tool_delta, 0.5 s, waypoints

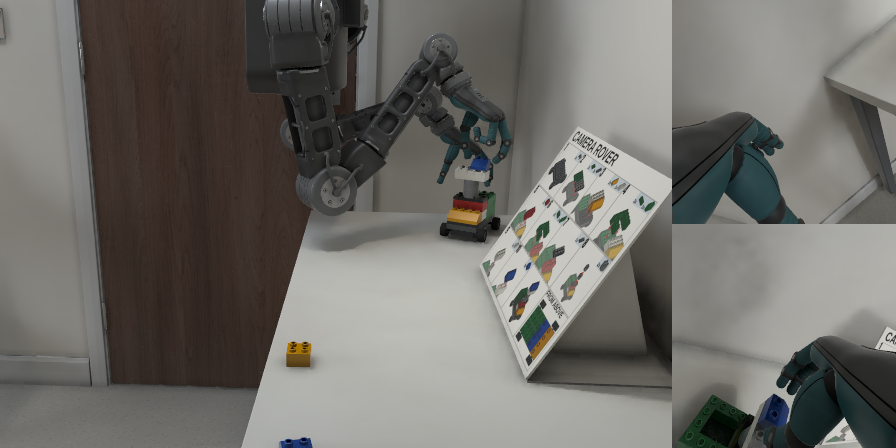R 303 276 1422, 0 100 0, 86 1 -51, 46, tips 15 16 124, 24 77 125, 7 78 126, -10 40 66. L 331 409 1757, 1 100 0, -98 1 18, 96, tips 15 12 123, 21 -106 124, 4 -106 125, -13 -107 122. Base. Camera 449, 0 29 96, 100 -1 0

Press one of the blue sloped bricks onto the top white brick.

R500500486500500500501t500500500i500500500m500500500r500500500 L500500500 B500500500
